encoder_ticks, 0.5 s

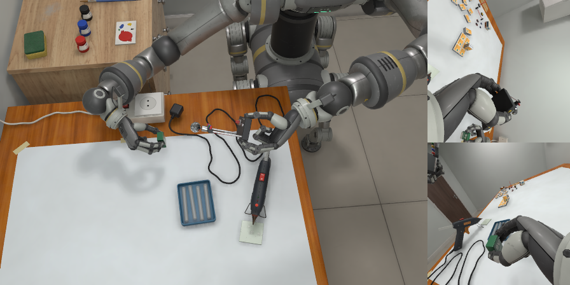R joints 43 53 34 75 109 -92 5, 604 -491 111, -2 90 -43, 100 -1 -6, 21, tips 13 21 104, 21 54 105, 6 55 105, -8 34 48, -18 34 44. L joints 146 4 -98 75 111 -7 124, 760 -278 369, -14 -96 24, -76 26 59, 38, tips 13 -14 104, 20 -65 105, 5 -65 105, -9 -36 47, -18 -35 43. Torso joints 81. Camera 1249 -363 1116, -53 2 -85, 7 100 -3
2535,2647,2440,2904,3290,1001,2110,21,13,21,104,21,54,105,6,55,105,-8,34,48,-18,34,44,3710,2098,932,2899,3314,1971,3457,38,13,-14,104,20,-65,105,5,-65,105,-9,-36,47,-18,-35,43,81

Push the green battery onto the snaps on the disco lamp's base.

2486,2624,2498,3063,3288,1098,2379,6,16,49,94,17,39,100,5,41,99,-8,35,47,-18,35,43,3891,1974,589,2934,3603,2368,3374,24,15,-44,95,19,-49,102,4,-49,99,-9,-36,47,-18,-35,43,82
